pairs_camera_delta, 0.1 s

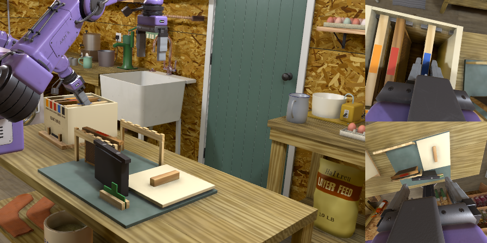R -101 -212 1368, -5 96 26, 67 23 -71, 94. L -424 -83 1869, 37 74 56, 64 24 -73, 27. Base. Camera 1464, 5 -96 -26

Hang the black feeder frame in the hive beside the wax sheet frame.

R: position x=+0 y=+0 z=+0 | L: position x=+0 y=-8 z=-3 grip=+8 | base forward=+0 left=+0 turn_left=+0.0
